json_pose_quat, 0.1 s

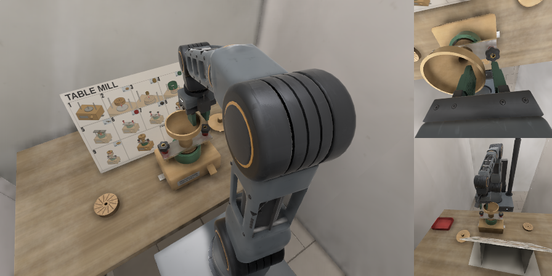R 410 -78 230, 0 0 -100, 1 -100 0, 34. Base. Camera 7 127 662, 56 -33 -76, -51 -86 0
{"arm": {"position": [0.410, -0.078, 0.230], "rotation": [0.001, 1.000, 0.004, 0.002], "gripper": 0.034}, "base": [0.000, 0.000, 0.000]}

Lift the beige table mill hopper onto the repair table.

{"arm": {"position": [0.411, -0.079, 0.230], "gripper": 0.002}}
